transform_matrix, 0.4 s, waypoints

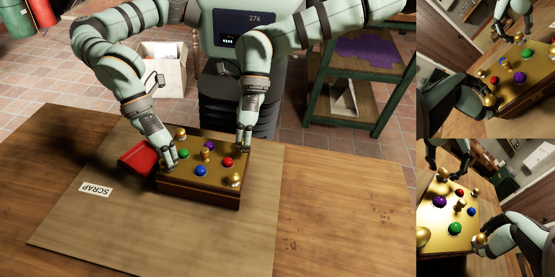R 604 -77 118, 0 -1 -100, 61 79 -1, 28, tips 13 19 104, 19 60 106, 5 60 105. L 505 74 117, -1 -1 -100, -99 -13 1, 28, tips 13 -19 104, 20 -60 105, 5 -60 105. Base. Camera 947 119 558, -68 -20 -70, -26 97 -2
right matrix: -0.789 0.615 -0.005 0.604 0.615 0.789 -0.009 -0.077 -0.002 -0.010 -1.000 0.118; gripper: 0.028; thumb: 0.013 0.019 0.104; index: 0.019 0.060 0.106; middle: 0.005 0.060 0.105
left matrix: 0.135 -0.991 -0.005 0.505 -0.991 -0.135 -0.011 0.074 0.010 0.007 -1.000 0.117; gripper: 0.028; thumb: 0.013 -0.019 0.104; index: 0.020 -0.060 0.105; middle: 0.005 -0.060 0.105
base: 0.000 0.000 0.000

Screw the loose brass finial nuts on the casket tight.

right matrix: -0.989 -0.150 -0.001 0.605 -0.150 0.989 -0.007 -0.077 0.002 -0.006 -1.000 0.117; index: 0.020 0.060 0.105
left matrix: 0.816 -0.578 -0.002 0.506 -0.578 -0.816 -0.005 0.072 0.001 0.005 -1.000 0.117; middle: 0.005 -0.059 0.105
